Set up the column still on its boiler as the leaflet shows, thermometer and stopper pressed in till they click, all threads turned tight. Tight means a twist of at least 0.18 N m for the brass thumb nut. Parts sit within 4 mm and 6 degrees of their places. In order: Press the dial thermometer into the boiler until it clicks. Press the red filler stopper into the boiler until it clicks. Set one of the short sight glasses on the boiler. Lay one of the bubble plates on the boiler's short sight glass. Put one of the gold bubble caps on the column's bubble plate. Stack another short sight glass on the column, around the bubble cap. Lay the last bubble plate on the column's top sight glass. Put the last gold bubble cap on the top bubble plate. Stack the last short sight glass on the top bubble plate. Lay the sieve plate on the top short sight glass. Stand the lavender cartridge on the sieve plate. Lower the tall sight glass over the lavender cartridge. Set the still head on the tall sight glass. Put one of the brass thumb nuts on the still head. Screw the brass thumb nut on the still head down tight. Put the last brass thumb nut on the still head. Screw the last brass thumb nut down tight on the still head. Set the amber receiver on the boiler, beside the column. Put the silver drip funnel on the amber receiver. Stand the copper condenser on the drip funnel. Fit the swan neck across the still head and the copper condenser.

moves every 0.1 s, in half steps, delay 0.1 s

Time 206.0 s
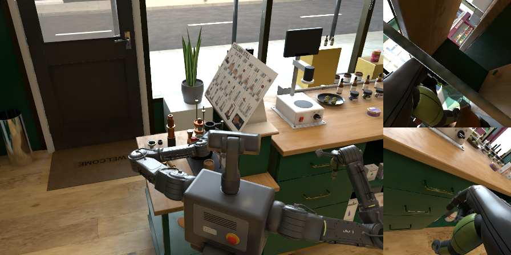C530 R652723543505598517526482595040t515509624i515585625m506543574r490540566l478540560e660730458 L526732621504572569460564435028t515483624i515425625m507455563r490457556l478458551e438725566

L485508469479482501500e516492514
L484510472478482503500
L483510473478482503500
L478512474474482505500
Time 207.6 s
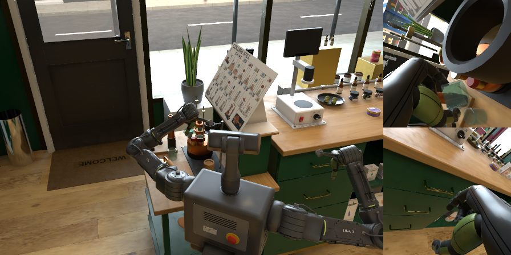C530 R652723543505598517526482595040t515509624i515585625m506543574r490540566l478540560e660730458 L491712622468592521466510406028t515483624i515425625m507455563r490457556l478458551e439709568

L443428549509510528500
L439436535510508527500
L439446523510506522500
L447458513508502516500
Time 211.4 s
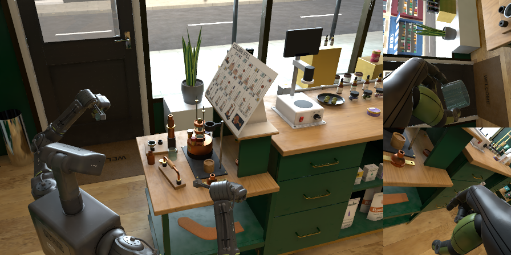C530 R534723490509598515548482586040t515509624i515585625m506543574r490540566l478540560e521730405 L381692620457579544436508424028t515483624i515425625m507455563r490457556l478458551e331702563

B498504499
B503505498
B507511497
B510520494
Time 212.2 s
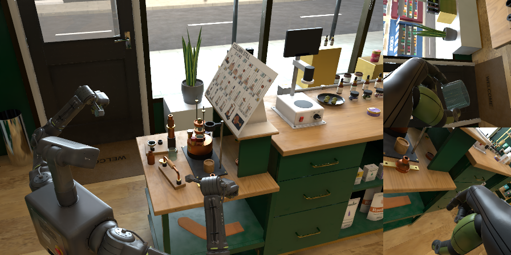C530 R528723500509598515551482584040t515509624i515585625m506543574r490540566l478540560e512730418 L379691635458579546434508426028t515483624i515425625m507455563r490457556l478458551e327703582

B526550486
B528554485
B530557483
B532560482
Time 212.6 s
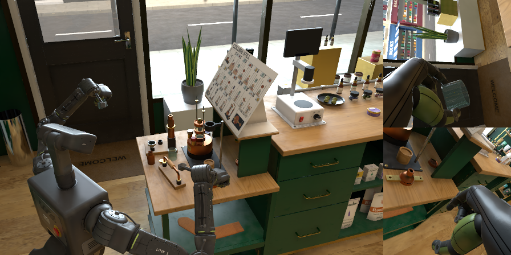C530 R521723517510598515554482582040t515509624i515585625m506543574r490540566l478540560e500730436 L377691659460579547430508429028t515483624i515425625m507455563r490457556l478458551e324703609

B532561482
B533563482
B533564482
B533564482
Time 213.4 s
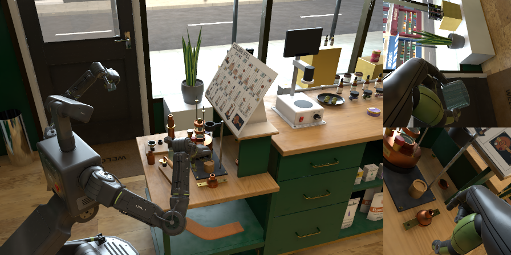C530 R506723560511598513563483576040t515509624i515585625m506543574r490540566l478540560e478730481 L379692716465579551423508436028t515483624i515425625m507455563r490457556l478458551e320703671

B525548487
B522542488
B518536489
B515530491
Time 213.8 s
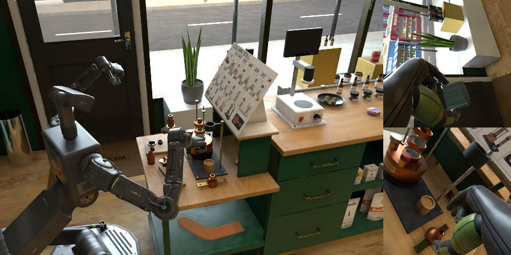C530 R502723577512598513566483573040t515509624i515585625m506543574r490540566l478540560e471730497 L381692737468579552421508439028t515483624i515425625m507455563r490457556l478458551e320703693

B512524494
B508516496
B504508498
hold
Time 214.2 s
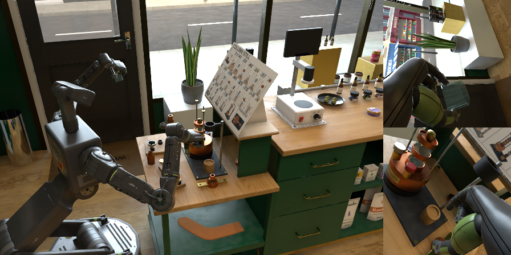C530 R500723584512598512567483572040t515509624i515585625m506543574r490540566l478540560e468730504 L382692747468579553420508441028t515483624i515425625m507455563r490457556l478458551e321702702

hold
hold
hold
hold
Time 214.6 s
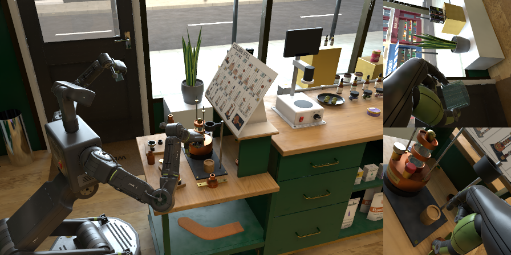C530 R501723583512598513567482572040t515509624i515585625m506543574r490540566l478540560e469730504 L382691746468579553420508441028t515483624i515425625m507455563r490457556l478458551e321703702

hold
hold
L520498475501510502500
L542498454502520503500
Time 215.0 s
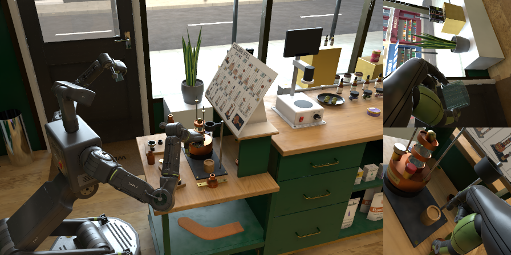C530 R501723584512598513567482572040t515509624i515585625m506543574r490540566l478540560e469730504 L382692746469579553419508441028t515483624i515425625m507455563r490457556l478458551e321703702

L558498436505526504500
L567500428505530504500
L571502423505534504500
L571500423505534504500
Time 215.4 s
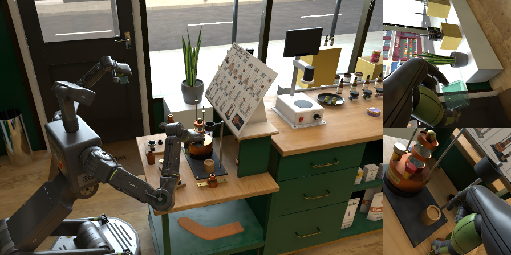C530 R501723584512598513567482572040t515509624i515585625m506543574r490540566l478540560e469730504 L396692733478576561409507460028t515483624i515425625m507455563r490457556l478458551e328703703

L570498424505534504500e539494501
L571498423507534503500e542490499
L570500421507534503500
L569500422506534501500
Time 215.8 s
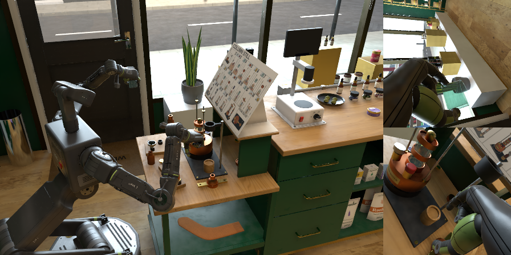C530 R501723584512598513567482572040t515509624i515585625m506543574r490540566l478540560e469730504 L413692716493572569401505484028t515483624i515425625m507455563r490457556l478458551e338701703

L570500424506534501500
L572500424506534501500
L571502425506534501500
L570502424507534500500
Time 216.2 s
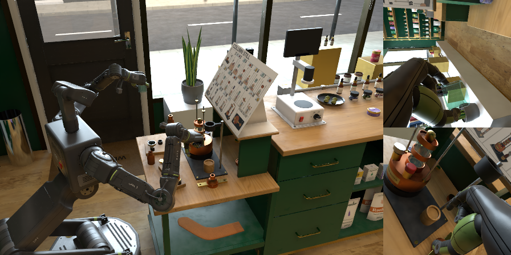C530 R501723584512598513567482572040t515509624i515585625m506543574r490540566l478540560e469730504 L427692702508569572400504507028t515483624i515425625m507455563r490457556l478458551e347701702

L568500425506534498500
L569500426506534498500
L570500428506534498500
L572500427508534497500e549496480
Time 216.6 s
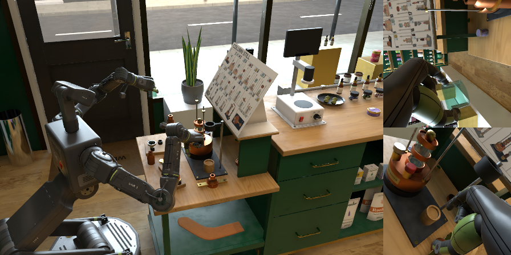C530 R501723583512598513567482572040t515509624i515585625m506543574r490540566l478540560e469730504 L446693684528565570406503535028t515483624i515425625m507455563r490457556l478458551e362701697

L570500428508534497500
L570500428505536497500
L573502429505536497500
L572502432507534496500
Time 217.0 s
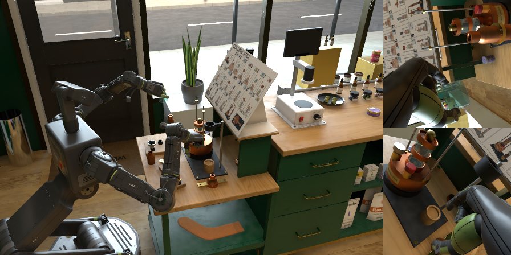C530 R501723583512598513567482572040t515509624i515585625m506543574r490540566l478540560e469730504 L462693668546562564418502557028t515483624i515425625m507455563r490457556l478458551e373701692

L573502433506534494500
L575504435506534494500
L577506438506534494500
L579506442506534494500
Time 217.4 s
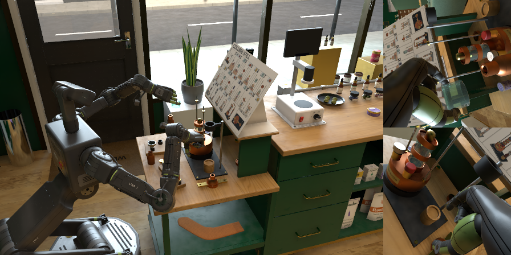C530 R501723583512598513567482572040t515509624i515585625m506543574r490540566l478540560e469730504 L480695653562558553435501576028t515483624i515425625m507455563r490457556l478458551e385703684

L582508447503534493500
L580510455503532493500
L572514468503528493500
L560514478503522493500
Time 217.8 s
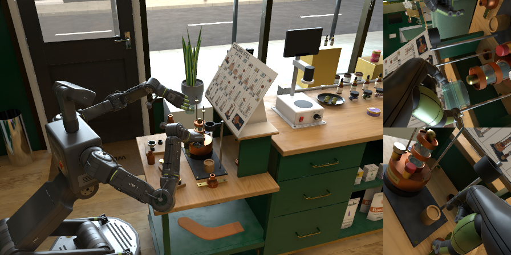C530 R501723583512598513567482572040t515509624i515585625m506543574r490540566l478540560e469730504 L498697641575554538455500589028t515483624i515425625m507455563r490457556l478458551e395705674

L542516487501516494500
L524514494501510497500
L509508499
Lt500479496
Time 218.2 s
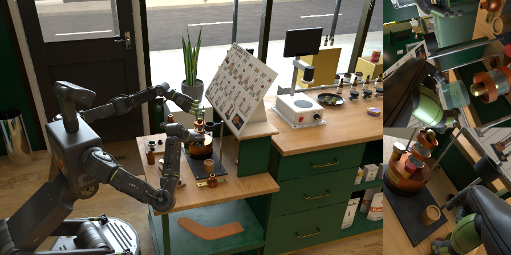C530 R501723583512598513567482572040t515509624i515585625m506543574r490540566l478540560e469730504 L507701638580552530464500593028t515483624i515425625m507455563r490457556l478458551e398706669

hold
hold
hold
hold
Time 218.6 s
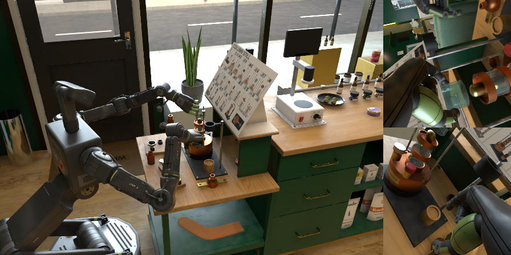C530 R501723583512598513567482572040t515509624i515585625m506543574r490540566l478540560e469730504 L507701638580552531464500593028t513483624i515425625m507455563r490457556l478458551e398707669

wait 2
L494498502
L493498504499500498500
L495500503
L497504502t503479496
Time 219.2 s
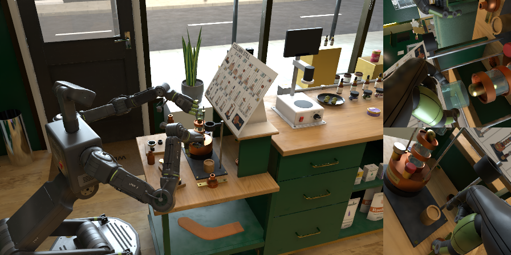C530 R501723583512598513567482572040t515509624i515585625m506543574r490540566l478540560e469730504 L507701639580551530464501593028t513483624i515425625m507455563r490457556l478458551e398707670

L497508499
L497508499
L497508499
L496508501
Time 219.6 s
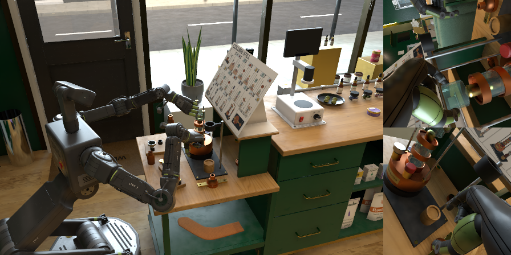C530 R501723583512598513567482572040t515509624i515585625m506543574r490540566l478540560e469730504 L507704639580551530464501593028t514483624i515425625m507455563r490457556l478458551e398709670

L496508501
L498508501
L498508501
L497508499
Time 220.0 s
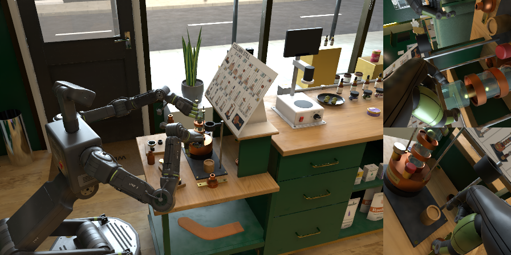C530 R501723583512598513567482572040t515509624i515585625m506543574r490540566l478540560e469730504 L507706639580551530464501593028t514483624i515425625m507455563r490457556l478458551e397710671

L497506499
L497506499
L496508501
L496508501
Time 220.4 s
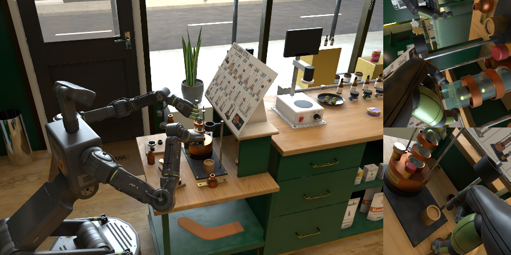C530 R501723583512598513567482572040t515509624i515585625m506543574r490540566l478540560e469730504 L507708639580551530464501593028t514483624i515425625m507455563r490457556l478458551e397712671

L498508501
L498508501
L497508499
L497508499
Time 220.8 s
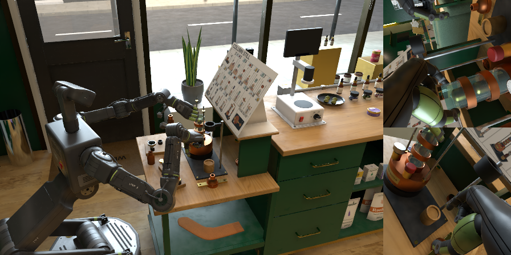C530 R501723583512598513567482572040t515509624i515585625m506543574r490540566l478540560e469730504 L507710639581551530464501593028t514483624i515425625m507455563r490457556l478458551e397713671

L498512501
L498496501
hold
hold
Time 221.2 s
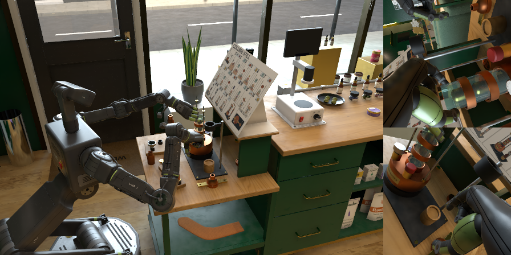C530 R501723583512598513567482572040t515509624i515585625m506543574r490540566l478540560e469730504 L507710639580551530464501593028t514483624i515425625m507455563r490457556l478458551e397713671

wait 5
L497498499
L499498498
hold
hold
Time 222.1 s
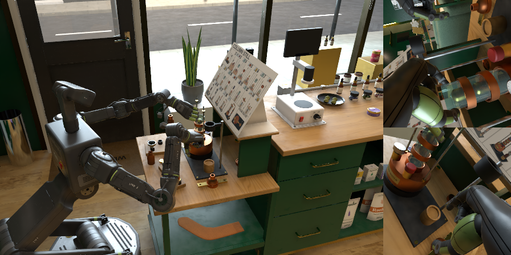C530 R501723583512598513567482572040t515509624i515585625m506543574r490540566l478540560e469730504 L507710638580551530464501593028t514483624i515425625m507455563r490457556l478458551e397713671

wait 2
Lt503484497i502515497
Lt501495500i501505500
Lt500501500i500499500
Lt500503500i500497500
Lt500505500i500495500
Lt501508500i500491500m500501505r500502504l500501503
Lt501506500i500493500m500502507r500501504
Lt501503500i500496500m500502508r500502507l501502506
